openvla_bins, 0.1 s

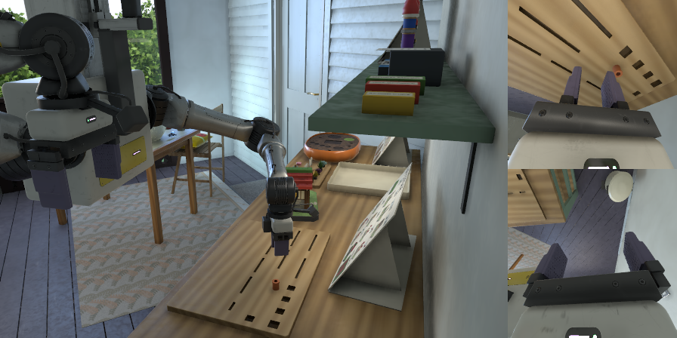R -225 18 524, 2 94 34, -27 33 -91, 94. L 73 220 1115, 2 94 34, 13 34 -93, 35. Base. Camera 690, -2 -94 -34

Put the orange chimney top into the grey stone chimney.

128 128 128 128 128 128 255 125 138 116 128 128 128 95 128 128 128
